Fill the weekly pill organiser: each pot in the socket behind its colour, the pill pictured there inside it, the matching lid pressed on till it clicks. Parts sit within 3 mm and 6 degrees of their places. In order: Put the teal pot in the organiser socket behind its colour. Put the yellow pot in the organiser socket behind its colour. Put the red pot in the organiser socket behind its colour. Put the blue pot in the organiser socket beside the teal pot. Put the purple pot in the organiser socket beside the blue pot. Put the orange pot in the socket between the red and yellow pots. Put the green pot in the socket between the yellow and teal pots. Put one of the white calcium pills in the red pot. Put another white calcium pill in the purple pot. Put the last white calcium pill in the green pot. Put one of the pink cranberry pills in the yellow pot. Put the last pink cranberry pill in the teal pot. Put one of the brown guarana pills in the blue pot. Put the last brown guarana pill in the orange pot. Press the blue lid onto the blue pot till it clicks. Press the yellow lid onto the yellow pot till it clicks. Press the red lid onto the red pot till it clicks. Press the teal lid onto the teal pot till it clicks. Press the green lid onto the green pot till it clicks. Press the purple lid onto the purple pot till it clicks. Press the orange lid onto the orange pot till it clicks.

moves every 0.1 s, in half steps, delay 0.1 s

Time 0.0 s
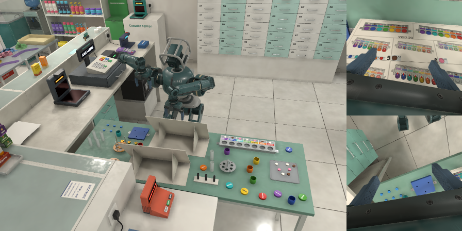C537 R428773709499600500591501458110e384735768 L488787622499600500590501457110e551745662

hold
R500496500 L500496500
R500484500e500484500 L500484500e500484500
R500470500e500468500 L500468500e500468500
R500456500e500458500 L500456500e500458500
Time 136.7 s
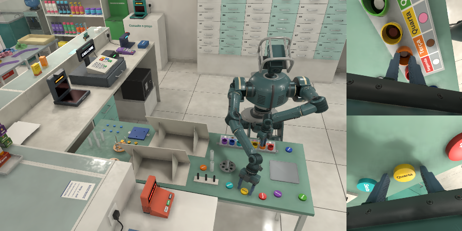C537 R590838500475593472575500434065e582766584 L638828588500600500579500561024e704740575

L500500500
hold
hold
hold
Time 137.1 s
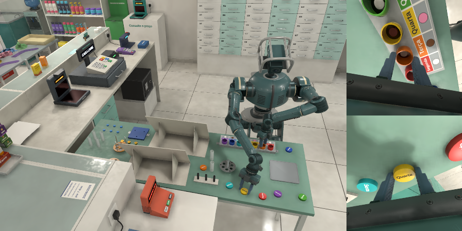C537 R590838500475593472575500434044e582766584 L638828588500600500579500561035e704740575

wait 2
R500484500 L524484498
R503464506 L550468496500500500530e551466505
R510440521500502500500 L581472491
R520428540500504500500 L601486489
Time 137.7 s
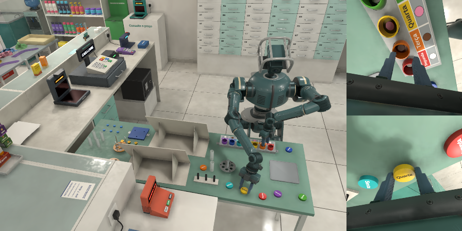C537 R591834500475593472575500434043e581763584 L643825588500600500579500561040e710737576

R525426556502506500500 L611496488
R530432568 L611502488
R533438575502504500500 L609512488e603498527
R535442579502506500500 L602522491
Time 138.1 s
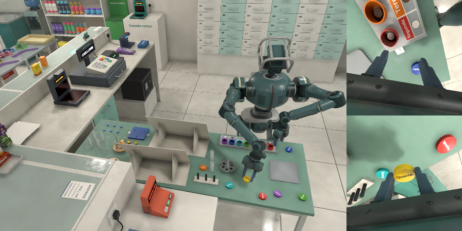C537 R596819510474593472573500432043e571751588 L666823585499600500579500561065e732734579

R537446581502506500500e476448522 L574534493
R539448581502504500500 L544540496
R538450583502504500500 L518528498
R537452581502506500500
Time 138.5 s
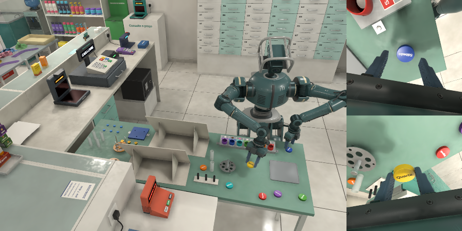C537 R603807527473592473571500430043e564740593 L682830584499600500579500561065e747737583

R535456577
R530462568502504500500
R518478541
R507492513
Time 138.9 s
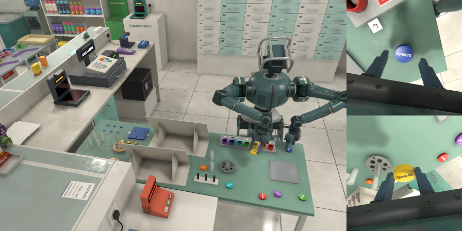C537 R610797543473592474569500428043e562733597 L682831584500600501579500561065e747737583

hold
hold
L500510500
L500522500
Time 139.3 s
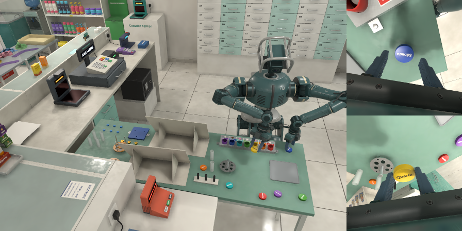C537 R611796545473593474569500427043e562732597 L682831584500600500579500561065e747737583

L502530500
L502528500e501526494
L500520500e504528496
L500514500e506524497
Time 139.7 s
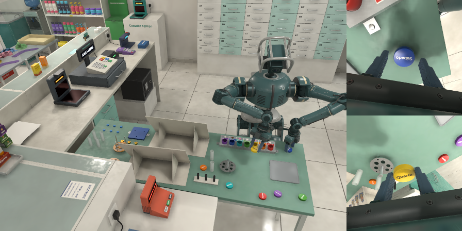C537 R611796545473593474569500427043e562732597 L682836583500600501579500561065e746741581

Le506514499
L500502500
hold
L500500500500502500466
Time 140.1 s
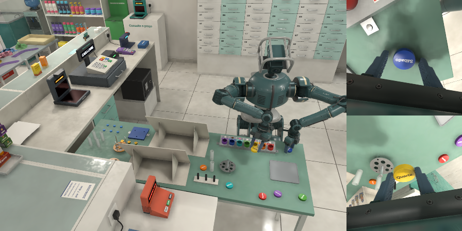C537 R611796545473593474569500427043e562733597 L682838583500600500579500561065e747745581

hold
hold
hold
hold
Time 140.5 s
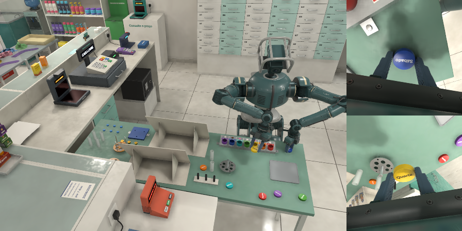C537 R611796545473593474569500427043e562733597 L682838583500600500580500560048e747745581

hold
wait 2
L500468500
L500436500
L500428500
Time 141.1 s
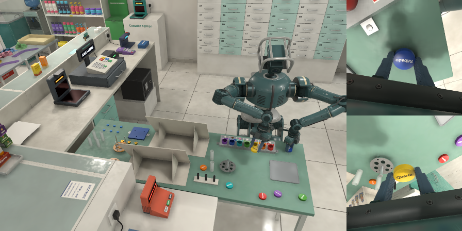C537 R611796545473593474569500427043e562733597 L682836583500600500580500560043e748743582

L500440502
L500452502
L500460500
L500476500
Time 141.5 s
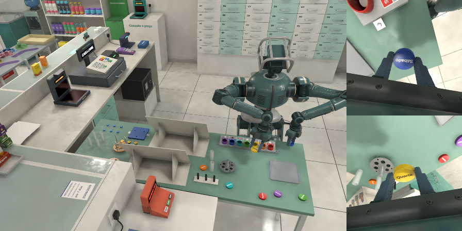C537 R611796545473593474569500427043e562733597 L682823584500600500580500560043e751737586

hold
hold
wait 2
B500500499
B502498491
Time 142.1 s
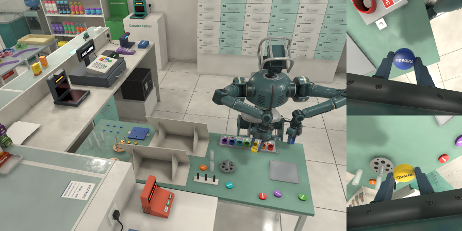C537 R611796545473593474569500427043e562733597 L682819584500600500580500560043e752735586

B505495475
B508492458
B510489444
L498500500 B511487436
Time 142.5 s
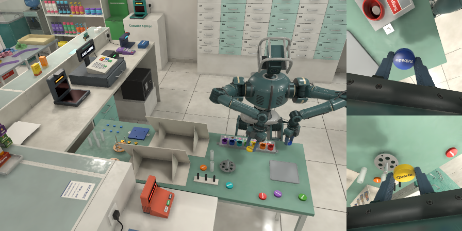C537 R601796546471593476564500423043e556733602 L675819581499600500584500555043e744735579

B512486432
B512487434
B510488441
B508490452
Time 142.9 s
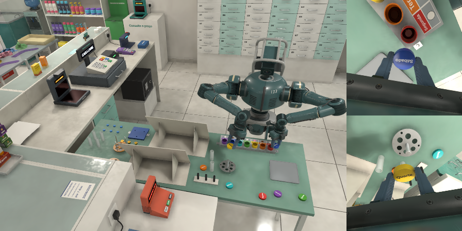C537 R573796555467593482548500412043e539733619 L652819575500600501593500538043e719735560

L501500502498500501500 B506494468
B503498485
hold
hold
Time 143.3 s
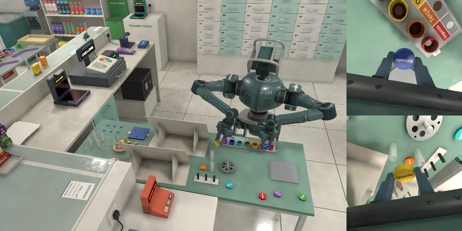C537 R558797562466593486538500408043e531733629 L639819574500600500596500528043e704735551

hold
hold
hold
hold
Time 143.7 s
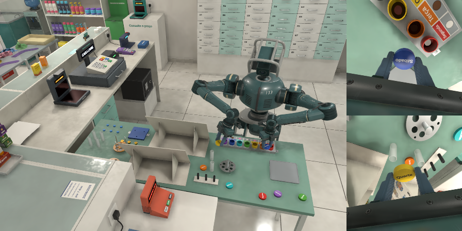C537 R559796562465593486539500408043e532733629 L639820574500600500596500528043e705735552

R500470500 L472500516500494500500
R500440500 L441502531500488500500
R500416500 L417504545500484500500
R500406500 L408504549501484502500e387498506
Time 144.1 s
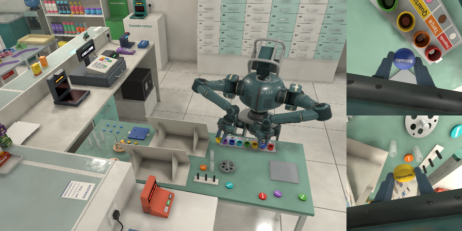C537 R559788562465593486539500408043e532730630 L631820578500600500594500533043e697735551

R502398499500498500500 L403504552501482502500
R500400500 L403504552501480502500
R500406500 L404504553501482502500
R502420499 L405506553501482502500
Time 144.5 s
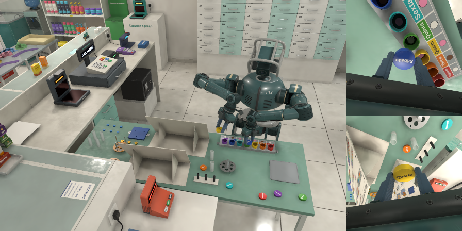C537 R559767563466593485539500408043e534723632 L611821589500600500589500546043e673735553

R504452498 L406508550501482502500e404514540
R502484499 L412512547500482500500e414514542
L432520535500486500500e436520533
L457526521501492502500e459520522
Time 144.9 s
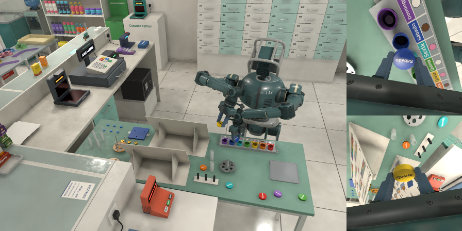C537 R560759562466593486539501408043e537718633 L594822598501600500583500556043e652739561

L481518507e481510511
L495506503e495504503
hold
hold
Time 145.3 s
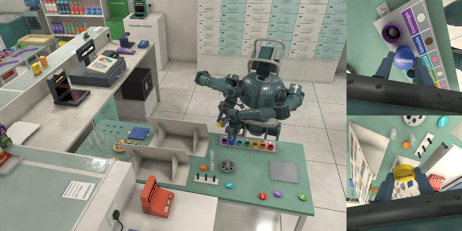C537 R560759562465593486539500408043e537719633 L588826601500600500581500559043e647741564

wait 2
L502500499
hold
L501500497
hold
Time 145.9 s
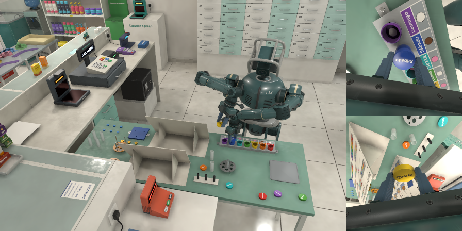C537 R559759562465593486539500408043e537718633 L589826601500600500581500559043e647742564

hold
hold
L500504500500498500500
L498510501
L498514501
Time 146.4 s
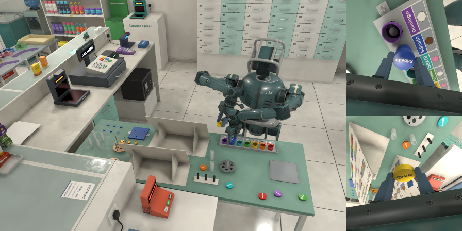C537 R559759562465593486539500408043e537718633 L589827601500600500580500559043e647742564

L500512500
L500510500
L500508500
hold
